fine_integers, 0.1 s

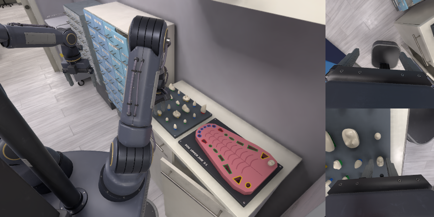R 436 -233 815, 0 -1 -100, -67 74 -1, 32. L 456 134 955, 0 0 -100, 0 -100 0, 110. Base. Camera -257 -352 1454, 74 11 -66, 11 -99 -4
43610,-23337,81532,11293,-29285,106,3208,45621,13395,95473,31414,-12,-19,11000,0,0,0

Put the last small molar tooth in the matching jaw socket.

43561,-23295,81551,11304,-29289,112,27,45637,13385,95464,31413,-11,-4,11000,1,7,2
